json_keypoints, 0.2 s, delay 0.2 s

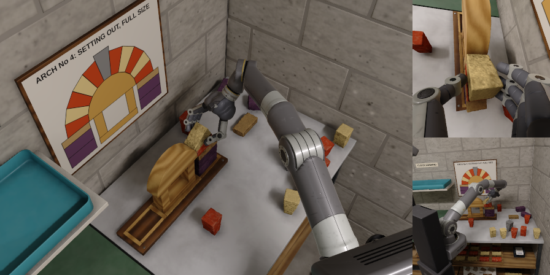R 780 115 229, -5 63 -78, 92 34 22, 55, tips 0 -40 175, 30 38 178, 0 38 178, -30 37 178. Base. Camera -118 476 1376, 59 -25 -77, -40 -92 -1
{"arm": {"points": [786.5, 39.2, 322.3, 746.1, 101.9, 221.1, 814.6, 127.4, 237.2], "thumb": [0.0, -40.4, 175.5], "index": [30.3, 37.9, 177.9], "middle": [0.0, 37.7, 177.9], "ring": [-30.3, 37.4, 177.9]}, "base": [0.0, 0.0, 0.000]}

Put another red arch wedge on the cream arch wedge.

{"arm": {"points": [786.8, 39.4, 320.4, 740.3, 99.8, 217.8, 821.0, 129.8, 236.6], "thumb": [0.0, -46.4, 175.5], "index": [30.3, 44.8, 177.9], "middle": [0.0, 44.6, 177.9], "ring": [-30.3, 44.1, 177.9]}}
